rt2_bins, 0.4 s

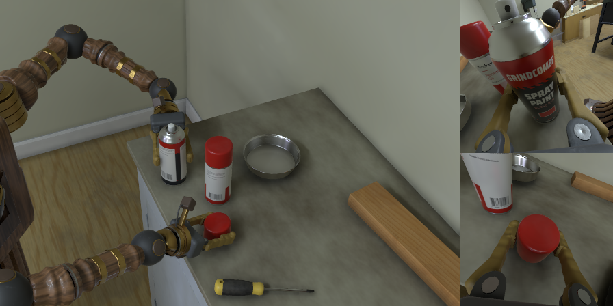R 598 212 26, 44 79 -42, 87 -49 -1, 59. L 431 343 78, 49 -84 -22, -86 -51 0, 64. Camera 864 -581 1071, -21 69 -69, 94 33 4

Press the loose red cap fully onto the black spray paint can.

0 127 128 128 128 128 128 112 128 128 128 128 128 128 122
